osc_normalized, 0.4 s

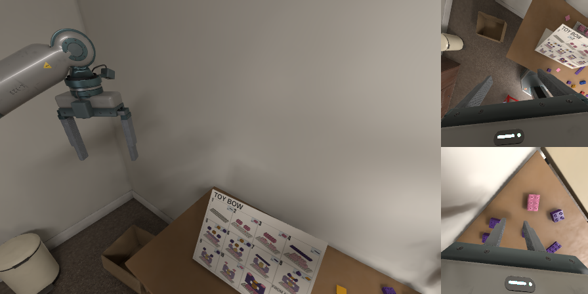R 421 -679 821, 0 0 -100, -100 -2 0, 48. L 598 311 1279, 0 0 -100, 0 -100 0, 128. Base. Camera 146 0 1569, 86 2 -50, 2 -100 0

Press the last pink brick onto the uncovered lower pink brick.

[-0.188, -0.256, -0.060, -0.002, -0.001, 0.104, 0.24, 0.000, 0.000, 0.000, 0.000, 0.000, 0.000, -1.00, 0.000, 0.000, 0.000]
